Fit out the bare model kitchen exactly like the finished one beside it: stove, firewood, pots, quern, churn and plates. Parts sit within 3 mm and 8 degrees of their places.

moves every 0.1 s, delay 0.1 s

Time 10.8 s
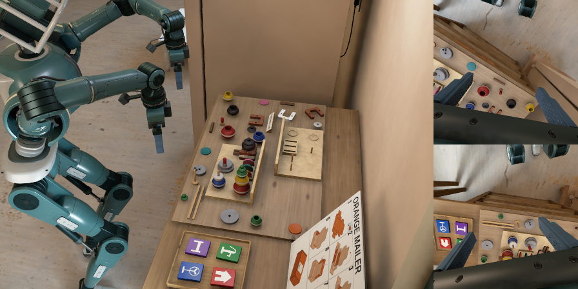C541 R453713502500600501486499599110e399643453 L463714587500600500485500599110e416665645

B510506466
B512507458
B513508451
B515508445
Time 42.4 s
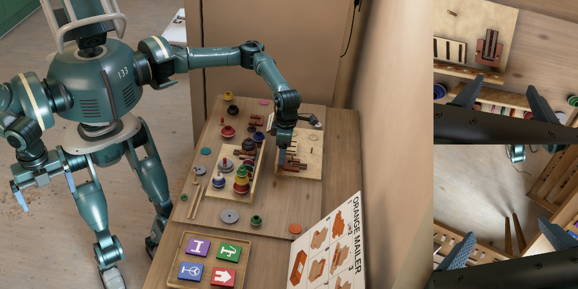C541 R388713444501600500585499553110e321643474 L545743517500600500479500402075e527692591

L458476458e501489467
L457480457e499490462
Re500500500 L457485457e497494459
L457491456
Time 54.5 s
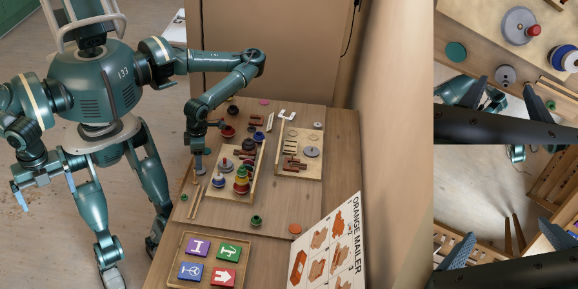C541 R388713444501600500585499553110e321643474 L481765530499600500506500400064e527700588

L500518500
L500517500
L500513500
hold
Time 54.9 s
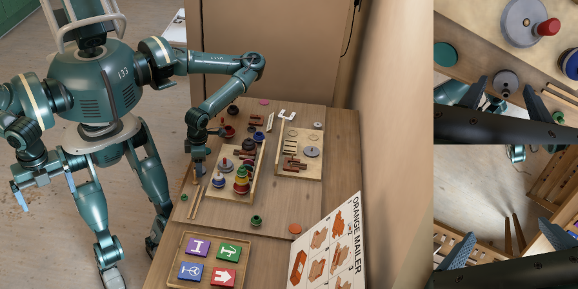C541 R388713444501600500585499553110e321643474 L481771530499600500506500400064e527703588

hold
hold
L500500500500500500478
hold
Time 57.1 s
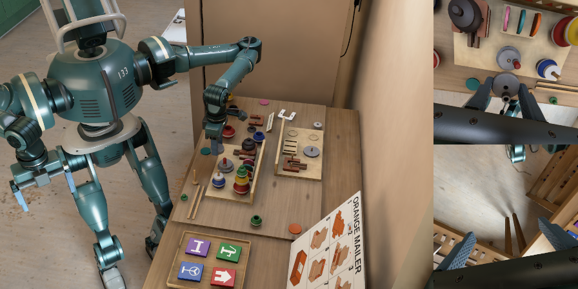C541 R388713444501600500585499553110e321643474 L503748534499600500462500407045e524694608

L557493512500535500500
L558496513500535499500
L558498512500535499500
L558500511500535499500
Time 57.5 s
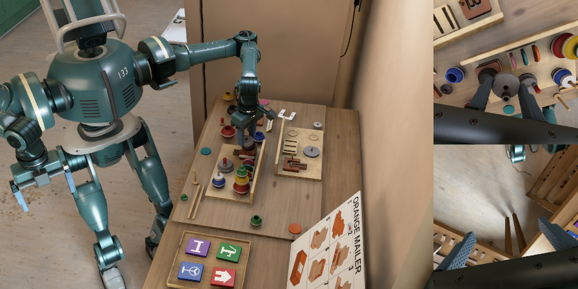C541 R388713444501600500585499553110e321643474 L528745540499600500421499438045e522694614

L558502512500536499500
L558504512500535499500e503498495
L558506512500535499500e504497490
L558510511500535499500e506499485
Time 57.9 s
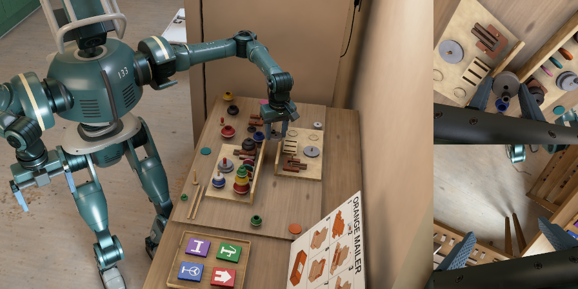C541 R388713444501600500585499553110e321642474 L556746545499600500400499493045e523693612

L556514511500534499500e508502481
L550520509500531499500e508504478
L542525508500526499500e507505477
L526524504500516499500
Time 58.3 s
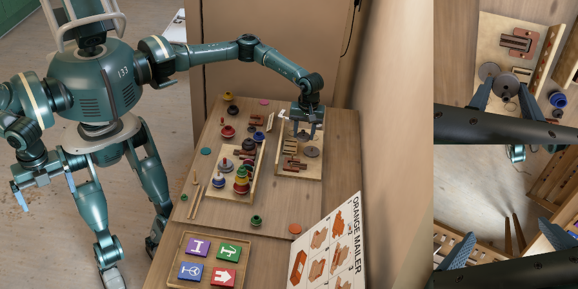C541 R388713444501600500585499553110e321643474 L576753549499600500406499533045e526694602

L512521501500508499500
L503513499
hold
hold
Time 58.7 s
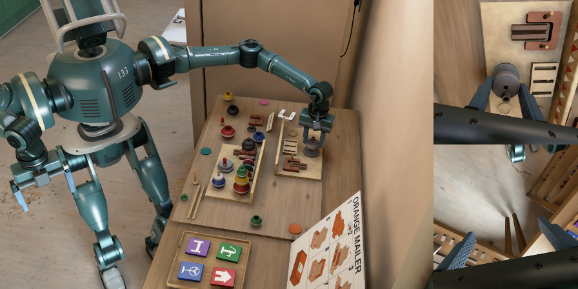C541 R388713444501600500585499553110e321643474 L581760550500600500410500543045e526696600

hold
L500502500501500500500
L500504501502500500500
hold
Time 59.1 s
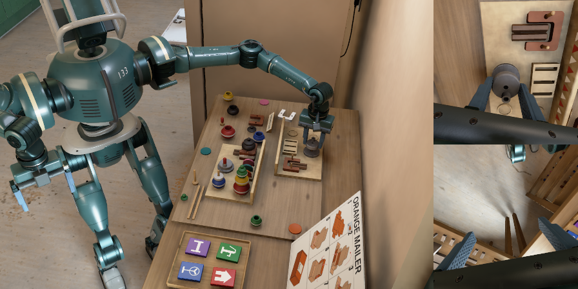C541 R388713444501600500585499553110e321643474 L581760550500600501410499543045e526696599

L500501500
hold
hold
L500505500
L500510500
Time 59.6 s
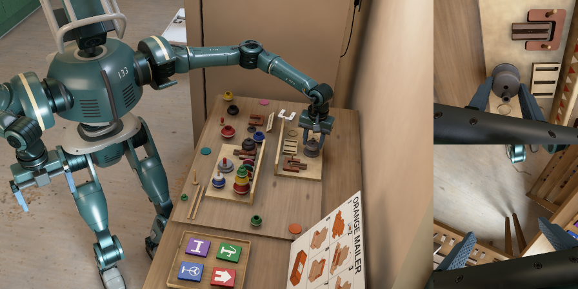C541 R388713444501600500585499553110e321643474 L581762550500600502410499543045e526696599

L500512500
L500511499
L500507500
hold
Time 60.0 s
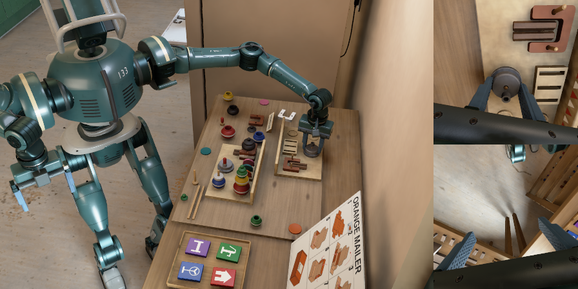C541 R388713444501600500585499553110e321643474 L581766550500600502410499543045e526698598

hold
L500501500500500500517
hold
hold
hold
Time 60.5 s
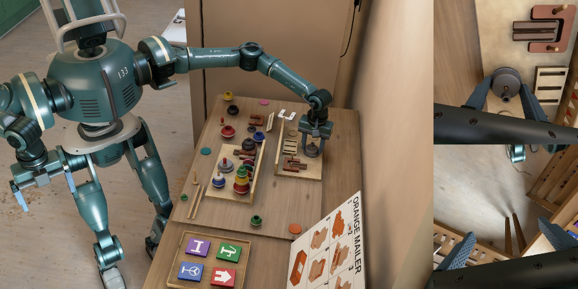C541 R388713444501600500585499553110e321643474 L581766550500600502410499543062e526698598

hold
hold
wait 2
L500492500
L499484501500499500500
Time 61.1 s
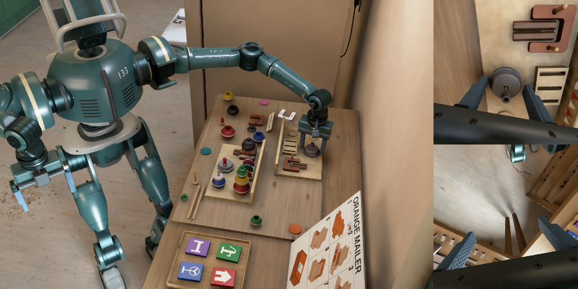C541 R388713444501600500585499553110e321643474 L581764550500600502410499543062e526697599

L495479502500497500500
L487479505500494500500
L473483512500487500500
L459487518500481500500
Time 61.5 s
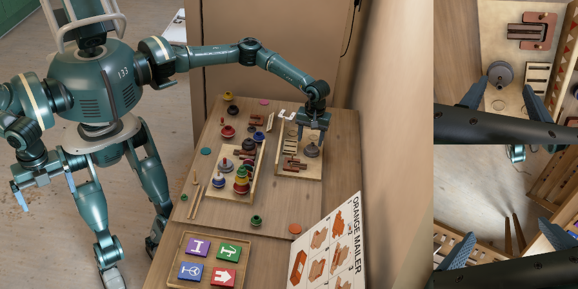C541 R388713444501600500585499553110e321643474 L573756554500600502404499529062e524695607

L451490520499477500500
L447493521499475500500
L445496523499474500500
L446499523499475500500
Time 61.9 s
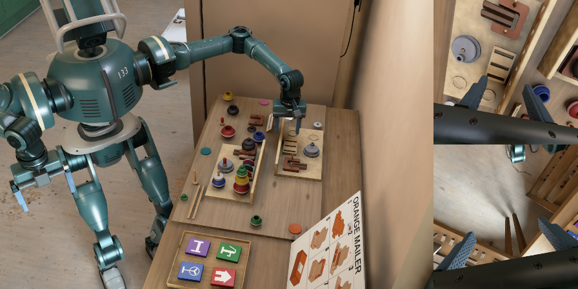C541 R388713444501600500585499553110e321643474 L553753563501600500400501497062e515693627

L453506519499478501500e477499531
L461513515500482501500e481500523
L476516510500488501500e489501513
L489515505
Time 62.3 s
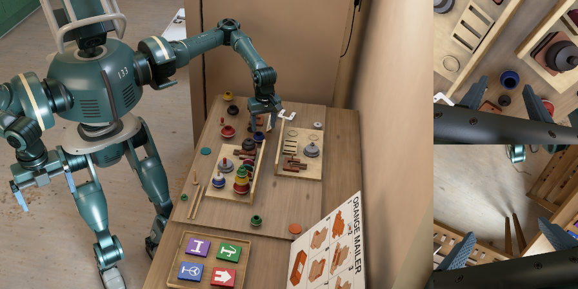C541 R388713444501600500585499553110e321643474 L536758570501600500405501470062e506693638

L496510501500498501500
hold
hold
hold
L499506501500501500500
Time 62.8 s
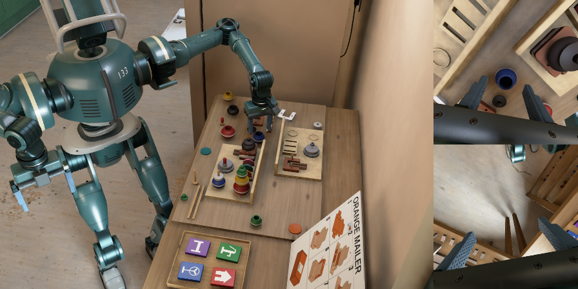C541 R388713444501600500585499553110e321643474 L535760570500600500405500469062e506693638

L498512502500501501500
L498515501
L500516500
L500516500
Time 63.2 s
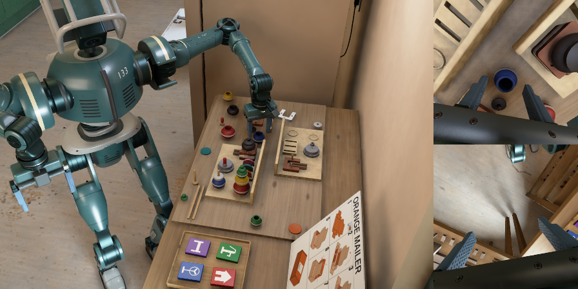C541 R388713444501600500585499553110e321643474 L535766571499600500405499470062e507693637

L500513500
hold
L500502500
L500500500
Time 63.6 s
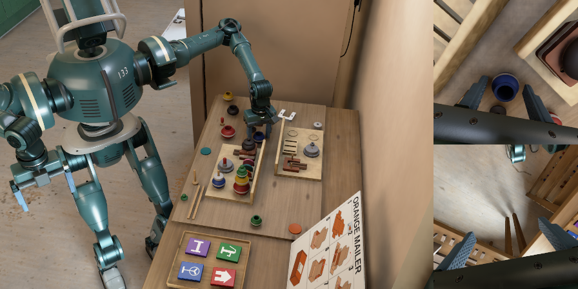C541 R388713444501600500585499553110e321643474 L535769571499600500405499470062e508693637

hold
L500500500500500500479
hold
hold
hold
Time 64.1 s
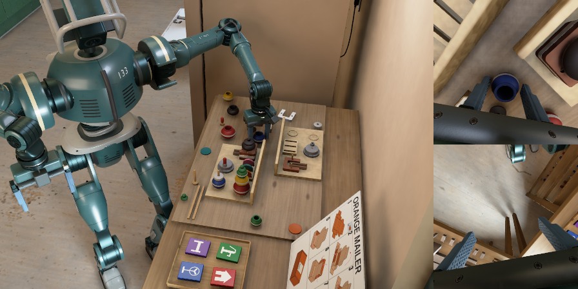C541 R388713444501600500585499553110e321643474 L535769571499600500405499470045e508693637

L500500500500500500493
hold
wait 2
L500490500
L502480500
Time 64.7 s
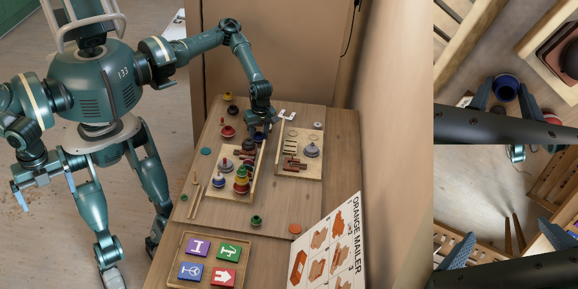C541 R388713444501600500585499553110e321643474 L535766571499600500405499470044e507692637

L509469500
L518462501
L533467502
L547477502
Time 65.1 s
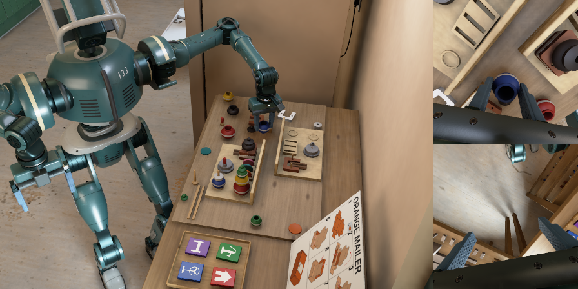C541 R388713444501600500585499553110e321643474 L546752571499600500405499470044e508692636

L555490502
L557499502500500499500
L557506503
L557511503
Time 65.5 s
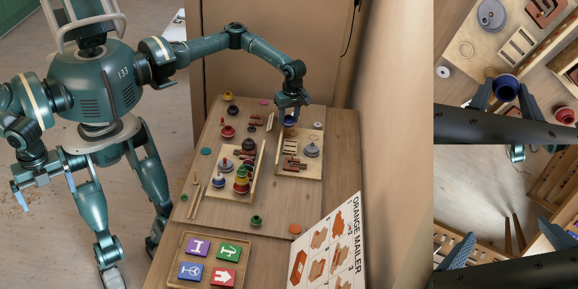C541 R388713444501600500585499553110e321643474 L567752572499600500405499470044e516693625

L552517502
L543522502
L528522502
L514519501e506501487
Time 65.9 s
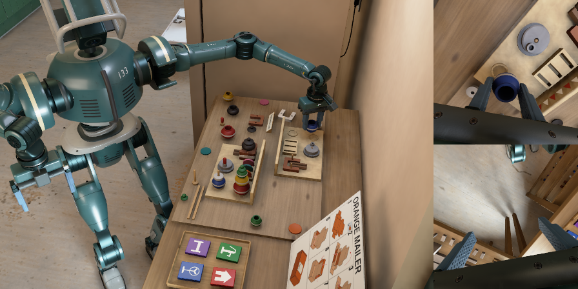C541 R388713444501600500585499553110e321643474 L586760572499600500405499470044e523696612

L505511500
L501503500
L500501501
hold
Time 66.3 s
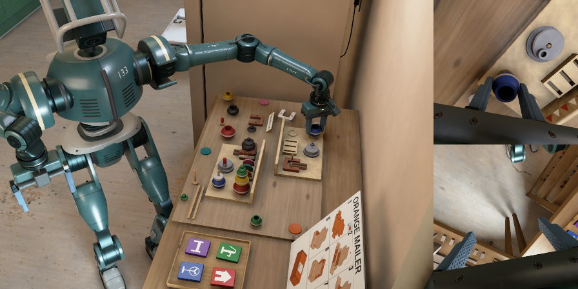C541 R388713444501600500585499553110e321643474 L587763572500600500405500470044e523696610

hold
L500504500500499500500
L499507500
L500508500
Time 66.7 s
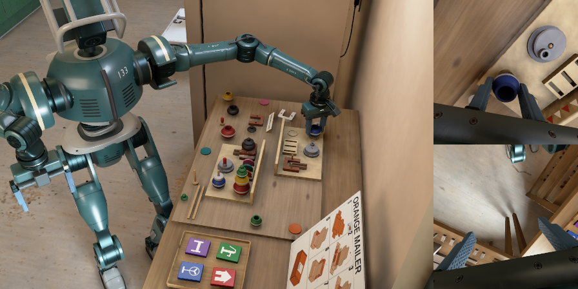C541 R388713444501600500585499553110e321643474 L587764572500600500405500469044e523696610

L500507500
hold
L500501500
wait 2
L500501500500500500517
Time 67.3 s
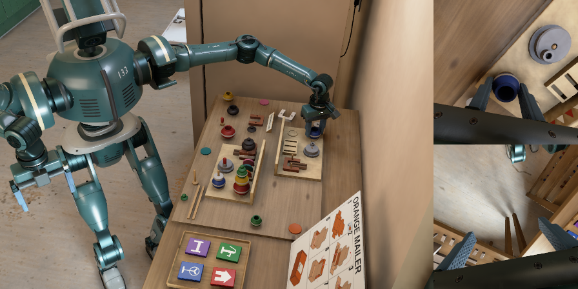C541 R388713444501600500585499553110e321643474 L587766572500600500405500469044e524696610

hold
hold
hold
hold
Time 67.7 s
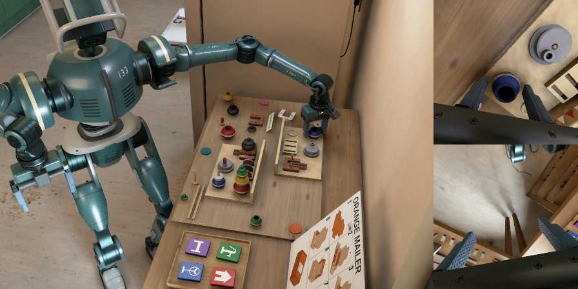C541 R388713444501600500585499553110e321643474 L587766572500600500405500469061e524696610

hold
L500491500
L500481500
L498474499
L493471497
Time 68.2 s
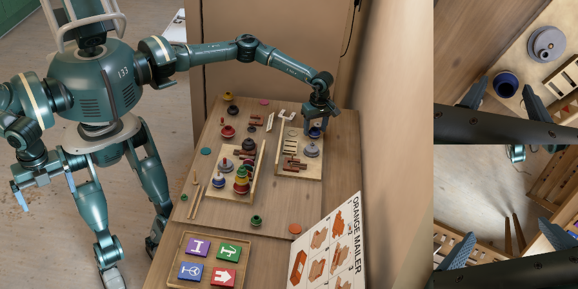C541 R388713444501600500585499553110e321643474 L587761572500600500405500469061e523695611

L478472489
L462475480
L452481474
L446487471
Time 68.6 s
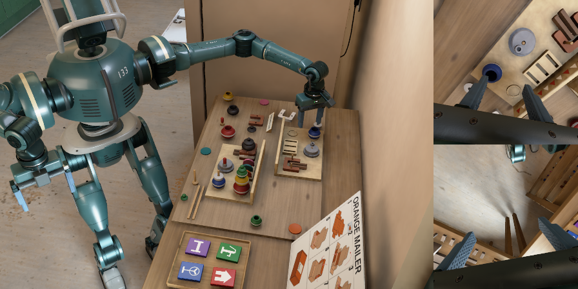C541 R388713444501600500585499553110e321643474 L575749566500600500405500469061e520693619

L444492470
L443495470
L444497471
L444498470
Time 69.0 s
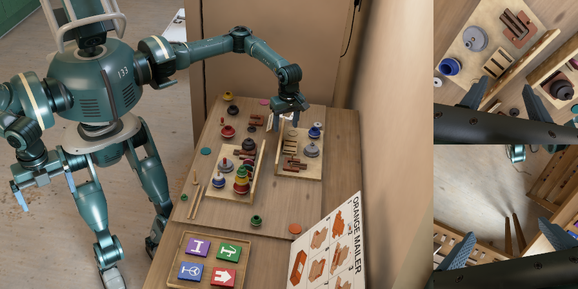C541 R388713444501600500585499553110e321643474 L547745552501600500405501469061e518693621

L443499469
L443499469
L444500470
Re500500501 L444501470e512497471
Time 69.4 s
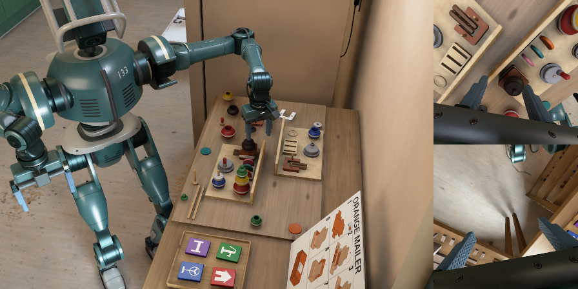C541 R388713444501600500585499553110e321643474 L526745541500600500405500469061e522694614

L444502470
L444502470
L443505470
L445506470
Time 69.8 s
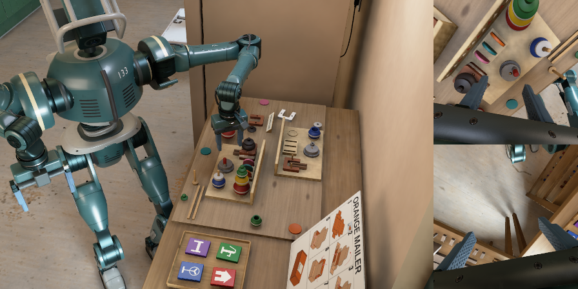C541 R388713444501600500585499553110e321643474 L501746528500600500405500469061e527693595

L450509473e504501446
L457513477e500501451
L471514485
L484513491
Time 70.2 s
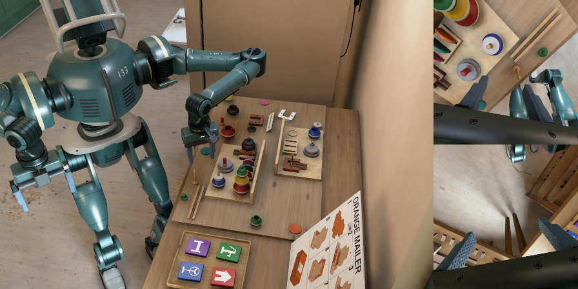C541 R388713444501600500585499553110e321642474 L480750517500600501405500469061e527694574

L493508496
hold
hold
L501500500500501500500
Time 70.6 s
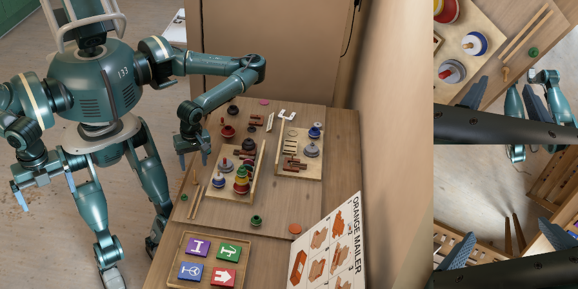C541 R388713444501600500585499553110e321642474 L477753516500600500405500469061e527695572

hold
hold
L500506501500500500462
L500512502
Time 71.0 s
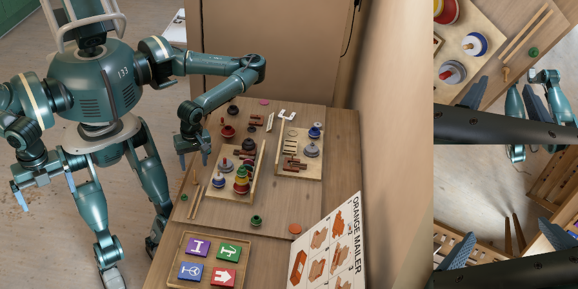C541 R388713444501600500585499553110e321642474 L478753516500600500405500470061e527695572

L499514501
L500513500
L500513500
L500512500
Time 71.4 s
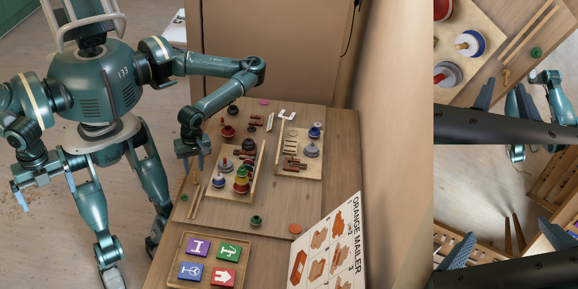C541 R388713444501600500585499553110e321642474 L478759516500600500405500470028e527698572

hold
L500502500
L500500500
hold
L500500500500500500477
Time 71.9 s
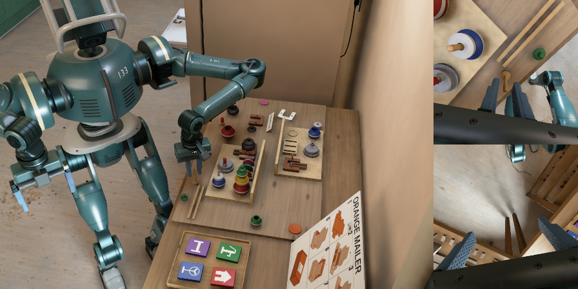C541 R388713444501600500585499553110e321642474 L477762516500600500405500470023e527699572

hold
hold
hold
hold
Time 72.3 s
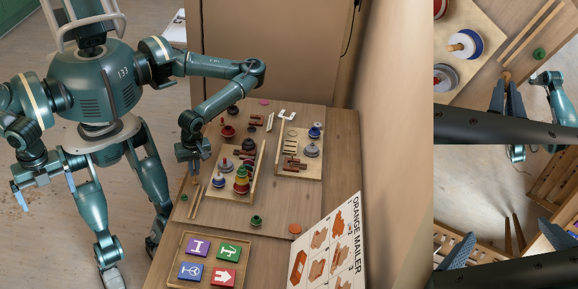C541 R388713444501600500585499553110e321642474 L477762516500600500405500470006e527699572

hold
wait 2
L501490500
L503479501
L511468506
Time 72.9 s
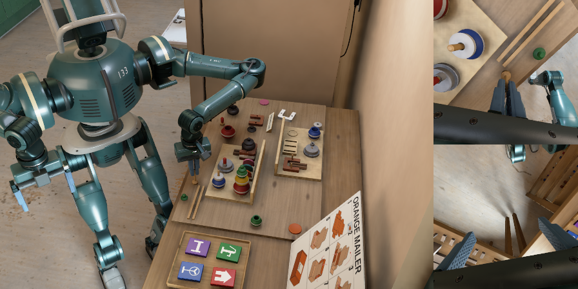C541 R388713444501600500585499553110e321642474 L478757516500600500405500470006e527697573

L521462512
L533465518
L543472523
L550479526
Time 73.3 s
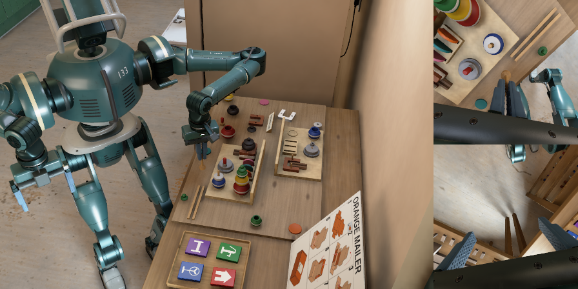C541 R388713444501600500585499553110e321643474 L492742523499600500405499470006e528692590

L551485527
L552489527
L552492527
L553495528
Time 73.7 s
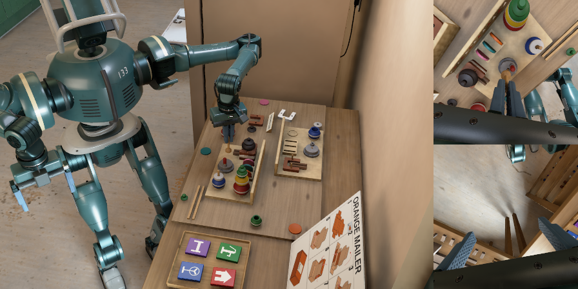C541 R388713444501600500585499553110e321643474 L512737534499600500405499470006e524692609

L553496529
L552498528
L554498528
L553499527
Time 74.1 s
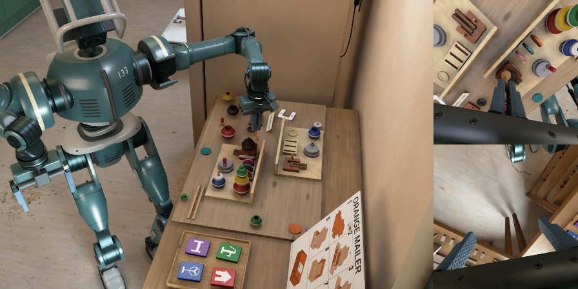C541 R388713444501600500585499553110e321643474 L538736547499600500405499470006e520692619

L552500527
L552502527
L553503528
L553505527500500498500
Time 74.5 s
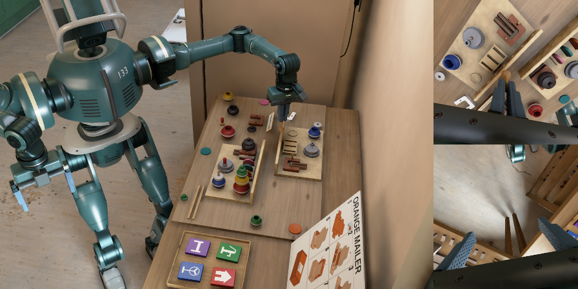C541 R388713444501600500585499553110e321643474 L559736558499600500405499470006e519692620

L552508526
L549513524
Re501500500 L542517521e508499483
L529519514
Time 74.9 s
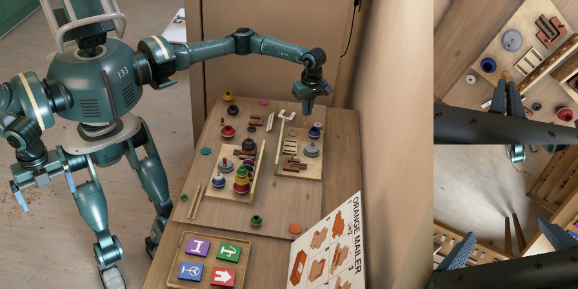C541 R388713444501600500585499553110e321643474 L583742571500600499405499470006e522693614

L516516506
L505511501
L501504499
hold
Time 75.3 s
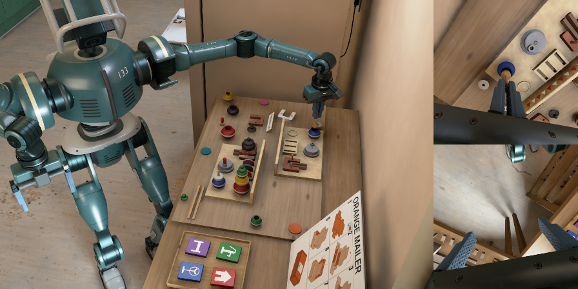C541 R388713444501600500585499553110e321642474 L587746573501600500405500470006e523693612

hold
L500504499500499501500
L500508499
L500510499
